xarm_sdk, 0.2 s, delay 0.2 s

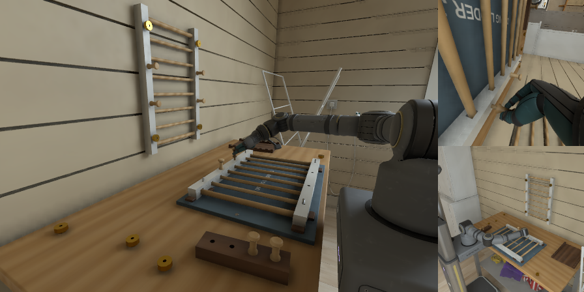R 533 -284 77, 79 -4 -61, 9 100 5, 3, tips 13 27 105, 13 47 105, 5 38 54. Base. Camera 216 474 309, 45 -86 -24, -89 -46 0
arm.set_servo_cartesian([533.4, -283.8, 77.3, 175.5, 52.5, 171.5])
arm.set_gripper_position(28)
arm.move_thumb(12.5, 27.4, 105.0)
arm.move_index(13.4, 47.5, 105.4)
arm.move_middle(5.4, 37.8, 54.0)
base.move(0.0, 0.0, 0.0)

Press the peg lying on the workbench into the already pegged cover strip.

arm.set_servo_cartesian([533.3, -283.2, 78.0, 175.5, 52.5, 171.4])
arm.set_gripper_position(0)
arm.move_thumb(14.9, 34.7, 103.2)
arm.move_index(14.3, 41.1, 103.5)
arm.move_middle(5.3, 37.8, 53.8)
